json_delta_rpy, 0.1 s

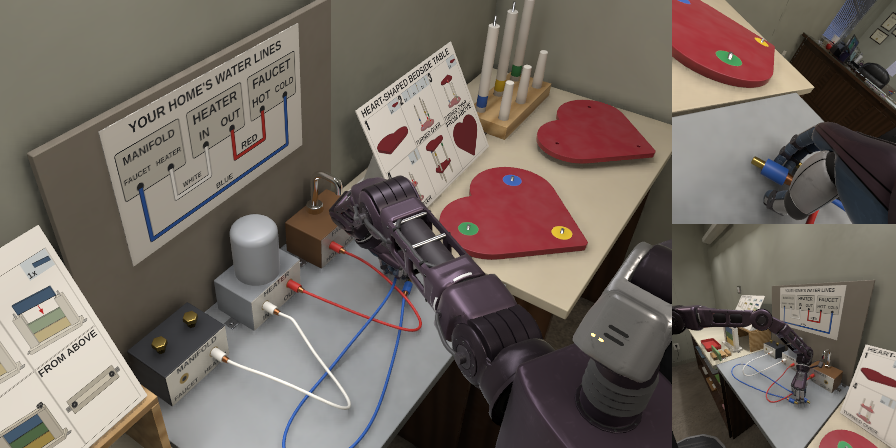R -54 -642 14, -8 -9 -99, -77 63 1, 26, tips 12 20 104, 20 58 105, 5 58 105, -8 34 56, -18 33 50. Base. Camera 493 279 1056, -31 -70 -65, -92 40 0

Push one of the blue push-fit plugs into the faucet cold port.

{}
